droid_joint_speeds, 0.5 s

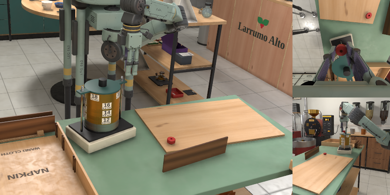R joints -40 123 70 92 56 105 -152, 658 -125 261, 1 0 -100, 100 -1 1, 30. Torso joints 619. Base. Camera 1925 -720 805, -80 43 -42, 44 90 8

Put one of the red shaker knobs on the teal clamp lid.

[0.13, -0.04, 0.02, -0.02, 0.04, 0.00, 0.22, 1.00, 0.000, 0.000, 0.000, 0.000]
